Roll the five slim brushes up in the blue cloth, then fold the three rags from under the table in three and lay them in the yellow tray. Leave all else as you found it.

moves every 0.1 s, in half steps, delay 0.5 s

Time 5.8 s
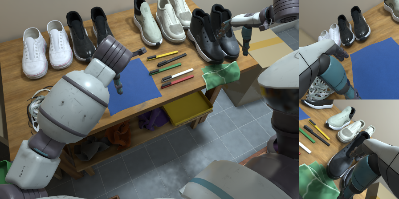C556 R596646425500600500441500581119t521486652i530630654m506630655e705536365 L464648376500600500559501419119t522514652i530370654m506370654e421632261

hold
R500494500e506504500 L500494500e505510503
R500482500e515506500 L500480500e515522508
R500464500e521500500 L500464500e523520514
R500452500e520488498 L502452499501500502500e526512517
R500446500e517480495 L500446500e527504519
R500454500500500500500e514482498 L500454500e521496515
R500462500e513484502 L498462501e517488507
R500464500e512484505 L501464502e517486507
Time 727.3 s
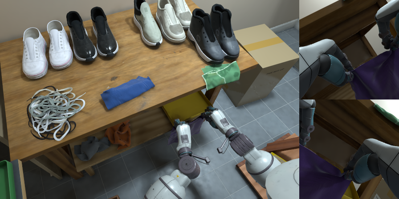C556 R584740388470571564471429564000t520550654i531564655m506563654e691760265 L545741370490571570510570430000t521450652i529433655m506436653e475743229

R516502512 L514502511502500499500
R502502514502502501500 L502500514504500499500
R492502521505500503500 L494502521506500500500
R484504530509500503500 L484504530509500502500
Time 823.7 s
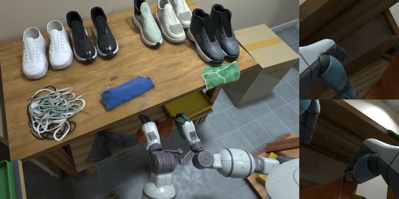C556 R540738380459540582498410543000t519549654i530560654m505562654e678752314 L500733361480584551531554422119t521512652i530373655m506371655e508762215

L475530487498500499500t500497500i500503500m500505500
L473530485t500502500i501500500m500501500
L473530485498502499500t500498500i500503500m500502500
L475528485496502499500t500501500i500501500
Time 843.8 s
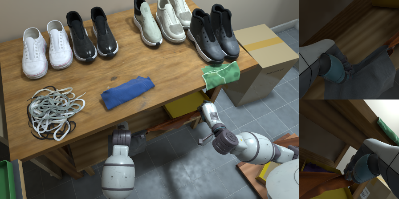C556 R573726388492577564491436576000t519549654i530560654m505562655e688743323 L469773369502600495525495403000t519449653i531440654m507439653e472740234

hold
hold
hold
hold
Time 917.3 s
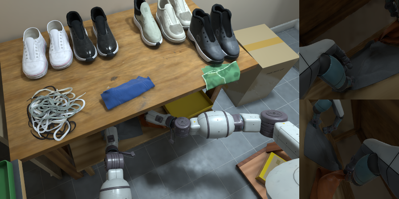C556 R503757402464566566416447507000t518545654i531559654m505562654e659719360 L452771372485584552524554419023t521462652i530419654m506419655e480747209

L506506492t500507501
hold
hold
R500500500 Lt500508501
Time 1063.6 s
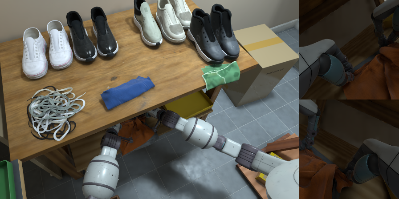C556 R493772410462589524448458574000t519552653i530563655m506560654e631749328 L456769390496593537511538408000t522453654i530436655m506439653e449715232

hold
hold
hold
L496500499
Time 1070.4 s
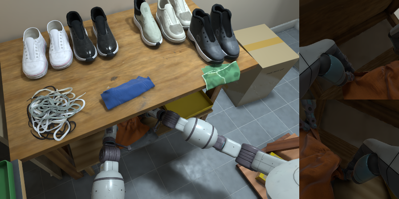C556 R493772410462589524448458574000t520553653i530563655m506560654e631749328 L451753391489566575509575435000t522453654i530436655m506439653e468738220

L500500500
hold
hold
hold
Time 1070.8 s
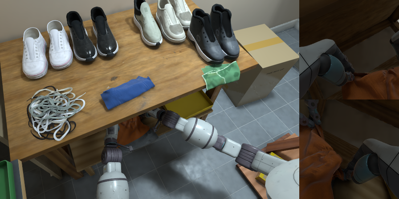C556 R493772410462589524448458574000t520553653i530563655m506560654e631749328 L453750392487556582508583444000t522454654i530436655m506439653e476745221

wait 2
L498500509502500499500
L499500519
L500500529502500499500
L498502534502498501500
L497502539504500501500
L499502538
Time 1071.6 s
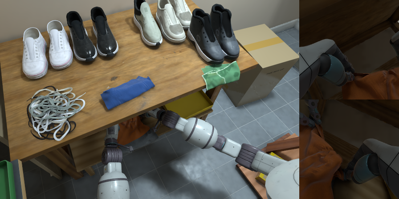C556 R493772410462589524448458574000t520553653i530563655m506560654e631749328 L453750392487556582508583445000t522454654i530436655m506439653e476745221

L497500539
L499504538
L497508539
L496510535
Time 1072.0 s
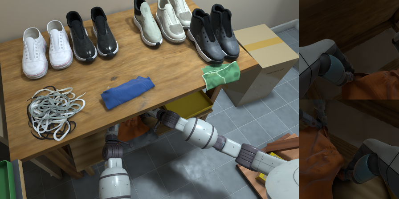C556 R493772410462589524448458574000t520553652i530563655m506560654e631749328 L453750400487554583508584447000t522454654i530436655m506439653e478746228

L493512525498498499500
L489516514491498498500
L485520498487500498500
L483522486487500498500
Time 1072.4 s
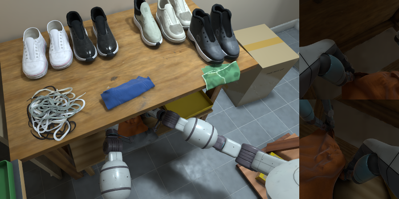C556 R493772410462589524448458574000t520553653i530563655m506560654e631749328 L452750407488553584508585447000t522454654i530436655m506439653e479745235

L490514486491500498500
hold
hold
hold
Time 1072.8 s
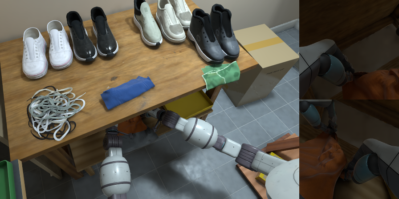C556 R493772410462589524448458574000t520553652i530563655m506560654e631749328 L451753411487557581509582444000t522453654i530436655m506439653e478744241

hold
hold
L493510492491500498500
L488518481485500498500
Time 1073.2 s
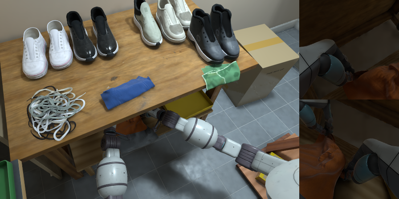C556 R493772410462589524448458574000t520553652i530563655m506560654e631749328 L449756409488561578509579440000t522453654i530436655m506439653e473740238

L488520472482500497500
L494522473482500497500
L492518473482500497500
L494518473480502497500
L497518470480502496500
L499520469480500496500
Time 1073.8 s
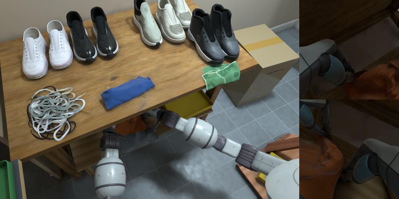C556 R493772410462589524448458574000t520553652i530563655m506560654e631749328 L447758406488566574510575435000t522453654i530436655m506439653e468736235

L502518470482500497500
L504516472480500497500
L505516469480500496500
L508514471482500495500e468454491
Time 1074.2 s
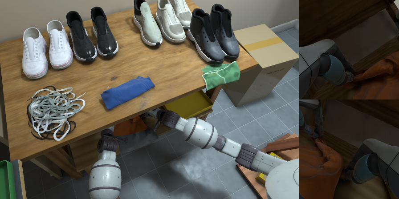C556 R493772410462589524448458574000t520553652i530563655m506560654e631749328 L446762401489574566511567426000t522453654i531436655m506439653e461730232

L510516470482500497500e472458490
L510510472482500497500e477466492
L512510476487502498500
L506506486491502498500
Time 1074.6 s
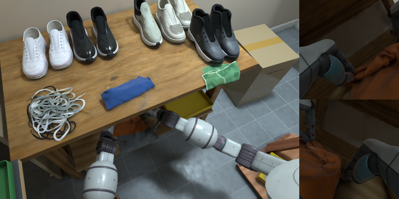C556 R493772410462589524448458574000t520553652i530563655m506560654e631749328 L447766393491584554513554417000t522453654i531436655m506439653e452720228

L504506493
L501502498498500499500
hold
hold
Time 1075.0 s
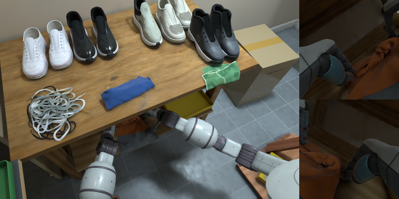C556 R493772410462589524448458574000t520553652i530563655m506560654e631749328 L449769387493590544514545412000t522453654i531436655m506439653e449715227

hold
R507494504
R512482505
R516464504501502498500
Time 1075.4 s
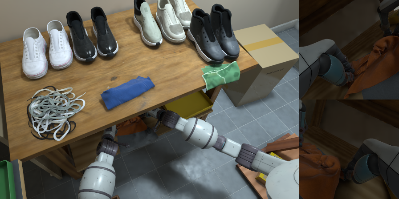C556 R493772410462589524448458574000t520553652i530563655m506560654e631749328 L450770384494591540514541410000t522453654i531436655m506439653e447712226

R516454497501504496500e512492513
R516456489501506489500
R513464481501508483500
R511466474502512479500
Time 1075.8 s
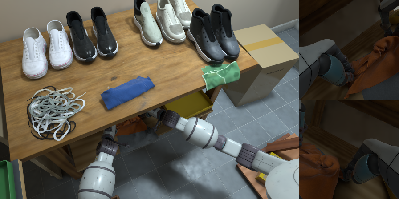C556 R494771411462589524448458575000t519552653i530562655m506560654e632748329 L449770385494591540514541410000t522453654i531436655m506439653e447712226

R510470472503512480500t502499501i500502500m500504501
R507482481502508487500i500502500
R502494493
Rt502501500i500502500
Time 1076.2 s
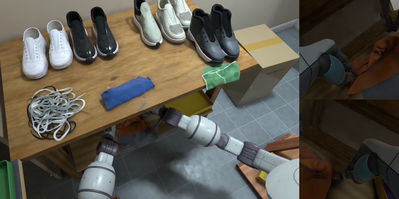C556 R498762408469591526449461576000t519552653i530562655m506560654e633747331 L449770385494591540514541410000t522453654i531436655m506439653e447712226

Rt502501499i501503500
Ri501503500
hold
Rt502503499i500502500m500500499
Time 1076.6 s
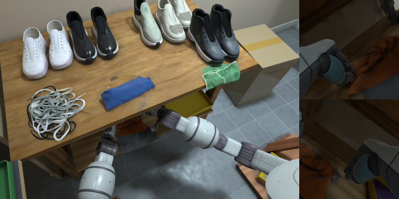C556 R500758405480593529450465579000t519549654i530562655m506564655e630747330 L449770384494591540514541410000t522453654i531436655m506439653e447712226

Ri500502500
Rm500499499
Rt502503499i500502500
Ri500502500
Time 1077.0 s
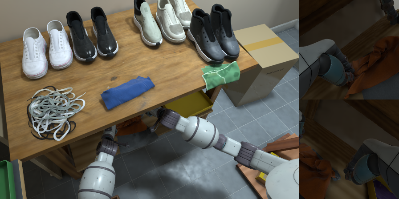C556 R499758405480594529450465579000t519549653i530562655m506564654e629747330 L449770385494591540514541410000t522453654i531436655m506439653e447712226

Ri500502500
Ri501502500
Ri501502500
hold
Rt501503499i500503500
Ri500503500
Ri500503500
Ri501503500
R502500493t501502499i501507501m501500500
R507496475499500496500t501496500i501512502m500506501
R510494457496500495500t501486500i502518501m500511500
R509494447t501482500i501521501m500516500e507510488
R508498443497500497500t501486500i499512498m500514500e508512485
R509502445495500497500i499509499e504514480
R508502443495500497500i499503499e504514478
R508502443497500497500t500500501e504512478
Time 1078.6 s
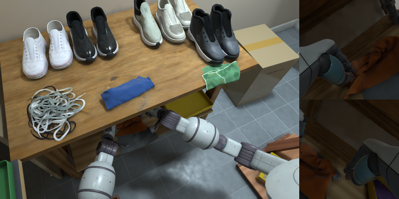C556 R500758402481594529449466579000t519549652i531564655m506565654e630748329 L449770385494591540514541410000t522453654i531436655m506439653e447712226

R507502448497500497500e503512480
R507502460t501501500e502510485
R505502474498500499500e499506490
R502500487498500499500t501501500i499499500
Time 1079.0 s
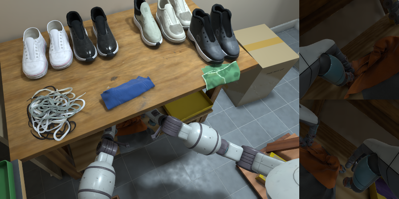C556 R502757391483595526449469580030t520532652i531582655m506582654e631750326 L449770385494591540514541410000t522453654i531436655m506439653e447712226

hold
hold
hold
R495504504t500502500i500497500m500498500
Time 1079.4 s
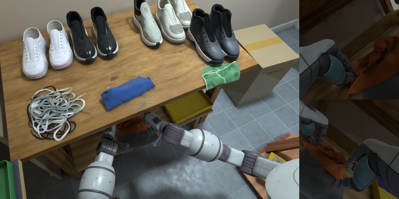C556 R504758379484596524448471580031t521532653i531584655m506583654e632753321 L449770385494591540514541410000t522453654i531436655m506439653e447712226

R490508507502500501500t500505500i500494500m500495500
R487514512503500503500
R484516515505500503500t500504500i500494500m500495500
R482516518505500503500t500504500i500494500m500495500
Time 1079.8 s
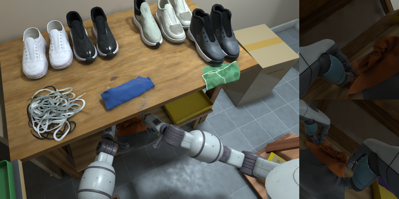C556 R504758378485596524448472581030t521532653i530583655m506583654e632753321 L449770385494591540514541410000t522453654i531436655m506439653e447712226

R482516516505500503500t500504500i500494500m500495500
R482518516506500505500t500504500i500494500m500495500
R482518516506500505500t500504500i500494500m500495500
R484518517505500503500t500504500i500494500m500495500
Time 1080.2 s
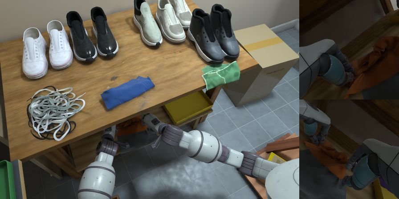C556 R502760380484595525448470580021t521537653i530578655m506578654e631753321 L449770385494591540514541410000t522453654i531436655m506439653e447712226

R484516517505500503500t500504500i500495499m500495500e495496504
R487512512503500503500t500504500m500495500e495496504
R490508509503500503500t500504500m500496500e496498501
R493510506t499505500
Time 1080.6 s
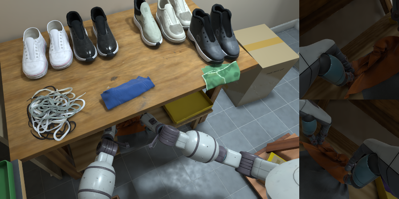C556 R498763384482594529449466579010t522541653i530570655m506572654e629753320 L449770385494591540514541410000t522453654i531436655m506439653e447712226

R495512506t499505500i500497500m500497500
R497514505t500505500i500496500m500496500
R499516504t500506500
R499516502t501505499
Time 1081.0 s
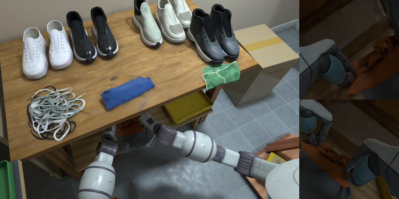C556 R495766387480593531450463578000t522546653i530565654m506566655e628753321 L449770385494591540514541410000t522453654i531436655m506439653e447712226

R499514502t501512496i500492497m500497498
R499510502t502518493i499487495m500494497
R501508502t502520493i499486495
R500506500
